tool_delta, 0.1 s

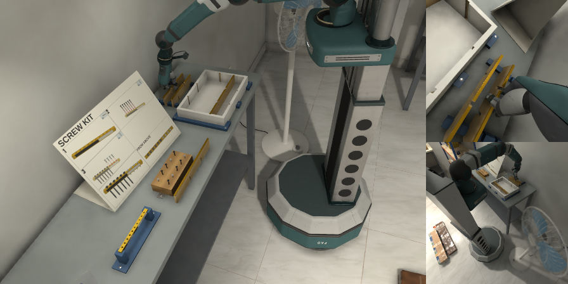R -262 946 1355, 19 83 52, -52 54 -66, 0, tips 40 59 115, 19 43 117, 5 43 114. Base. Camera 1837, -6 70 71, 100 8 0

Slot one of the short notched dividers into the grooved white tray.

R498497495500500500500t491506499i500496498m500500500 B500500500
